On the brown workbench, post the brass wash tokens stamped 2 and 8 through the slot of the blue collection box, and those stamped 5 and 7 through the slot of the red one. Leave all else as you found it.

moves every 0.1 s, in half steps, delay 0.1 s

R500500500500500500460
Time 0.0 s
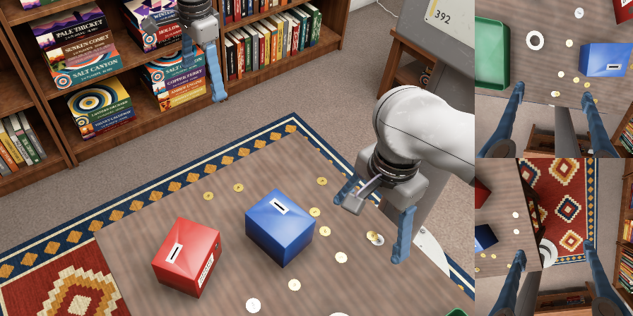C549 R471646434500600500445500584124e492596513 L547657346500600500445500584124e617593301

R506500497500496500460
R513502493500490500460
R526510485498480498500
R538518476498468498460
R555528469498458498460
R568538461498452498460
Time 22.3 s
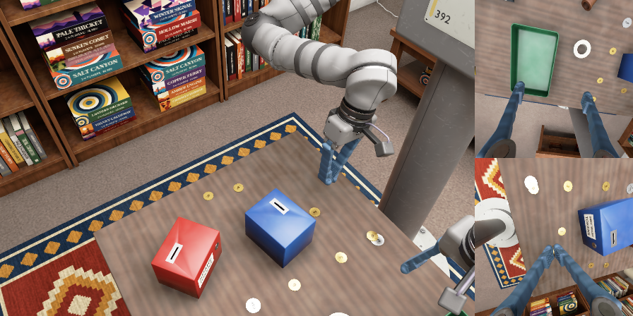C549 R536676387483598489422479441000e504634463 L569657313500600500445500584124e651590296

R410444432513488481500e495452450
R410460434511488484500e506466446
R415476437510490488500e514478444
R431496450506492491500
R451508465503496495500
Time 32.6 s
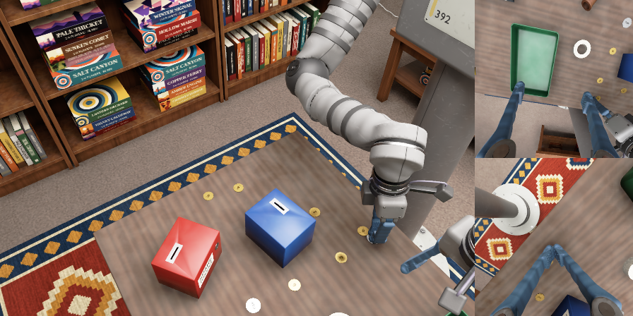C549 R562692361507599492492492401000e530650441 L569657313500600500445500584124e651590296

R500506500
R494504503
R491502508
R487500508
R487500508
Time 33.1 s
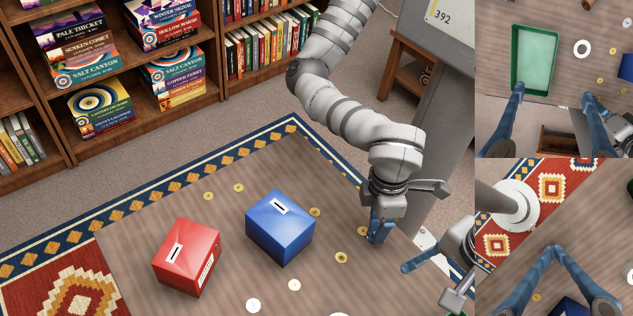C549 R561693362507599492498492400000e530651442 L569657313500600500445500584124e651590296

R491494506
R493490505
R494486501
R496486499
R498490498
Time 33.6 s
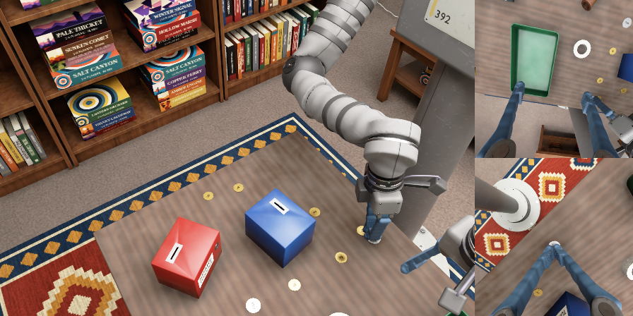C549 R559691363507599492498492400000e528650444 L569657313500600500445500584124e651590296

hold
hold
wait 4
R494506501
R490514502500498500500
R490520502e512516510
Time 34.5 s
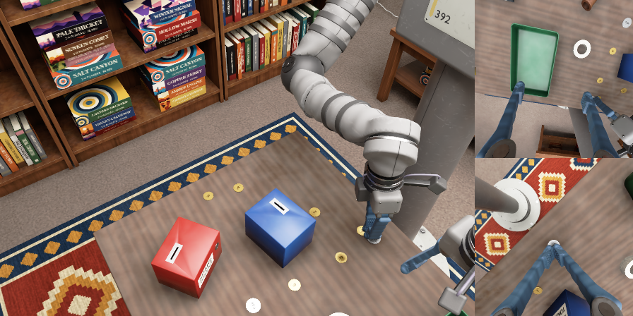C549 R559690362507599492498492400000e527649443 L569657313500600500445500584124e651590296

R494520501
R499514506500502500500
R499506516500506500500
R500506533500512500500
R501506549502516500500
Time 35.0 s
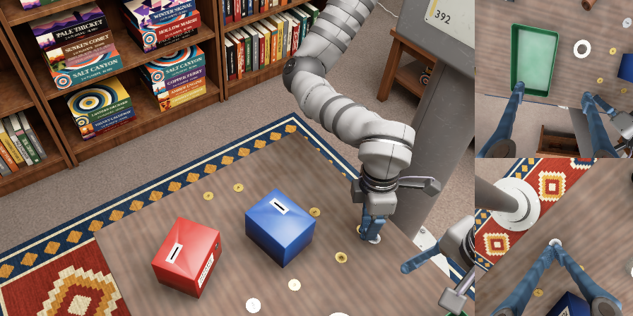C549 R558693364507599492497492400000e528651445 L569657313500600500445500584124e651590296

R506506562512522498500
R507506570524524496500
R509506570528528495500
R511506567524530496500e468478514
R512506565516532497500
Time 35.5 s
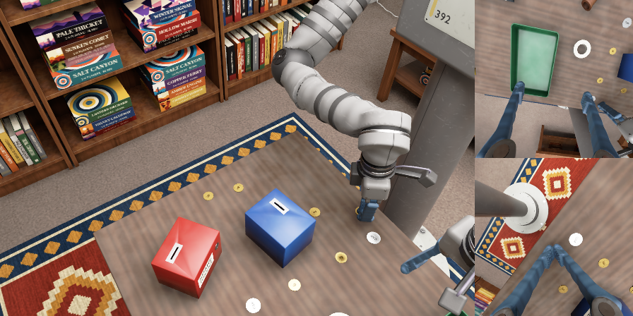C549 R559693376507600501480502402000e522649450 L569657313500600500445500584124e651590296

R513504559507530497500
R512506544504524497500
R510506531502518498500
R508506519
hold
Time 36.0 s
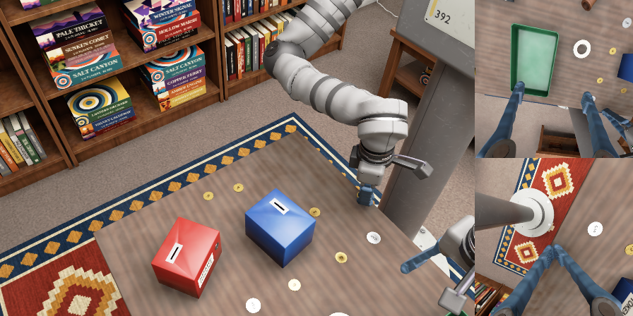C549 R561693386509600503463506407000e517647455 L569657313500600500445500584124e651590296

R501504506502502500500
hold
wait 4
R498504498
R498498498
R498490498498502500533
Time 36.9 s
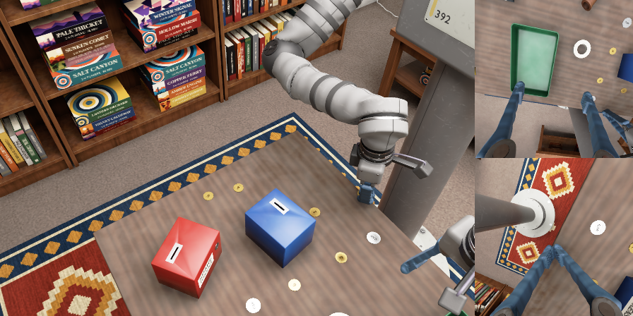C549 R561693387509599504461508408000e517647456 L569657313500600500445500584124e651590296

R503486495495510505500
R507486493490522512500
R505490495487530517500e500500500
R500494500483534519500
R497496507483534519500
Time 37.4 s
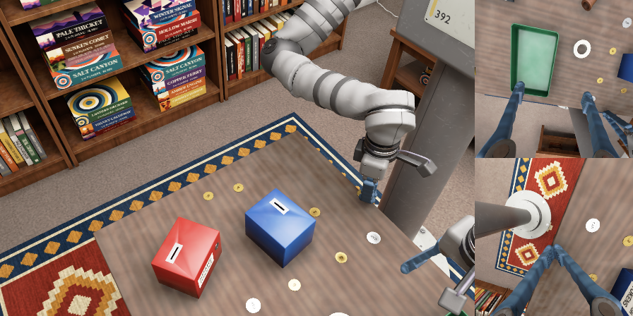C549 R562691386504600499452501412000e516646455 L569657313500600500445500584124e651590296

R496498509483534519500
R496498509485534517500
R496498509485534517500
R496500511485534517500
R496504511483534519500e501498494
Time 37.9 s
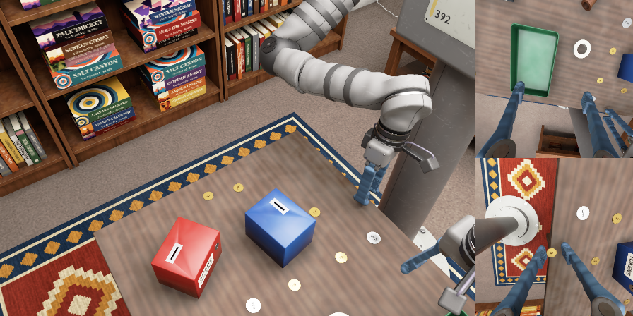C549 R561690388489599488433484428033e515645457 L569657313500600500445500584124e651590296

R496506511483534519500e504500491
R496508509485532519500
R493514503490522512500
R490520500
R487518496
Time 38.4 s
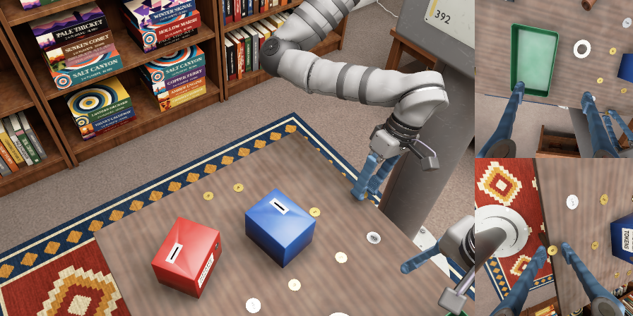C549 R560692390472594481421467448033e515644455 L569657313500600500445500584124e651590296

R486512492
R488498492
R493488495
R496480499
R498478498500500500467
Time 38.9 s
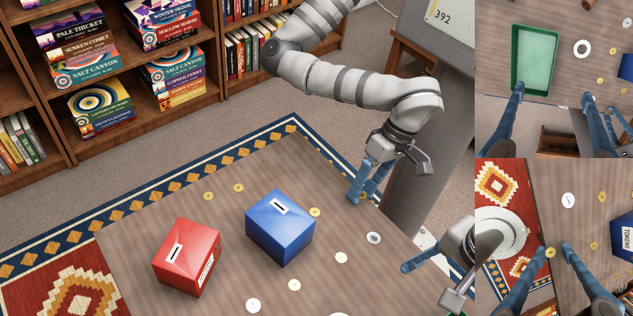C549 R558693388472594481421466449033e515645456 L569657313500600500445500584124e651590296

hold
R500490498
hold
R500498500
hold
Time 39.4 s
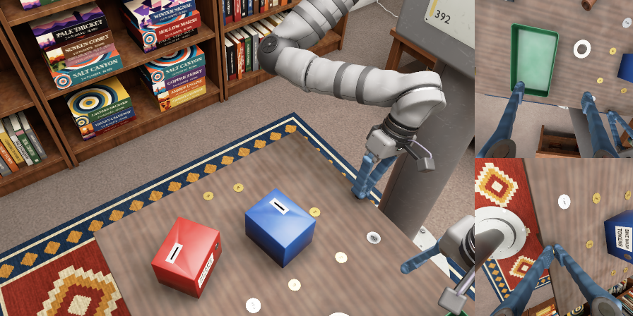C549 R557690388472594481421466449001e514643455 L569657313500600500445500584124e651590296

hold
R489494496502500500500e499500504
R473484489504498497500
R454466480505496493500
R434448472506494491500
R420432466510490486500e463452507
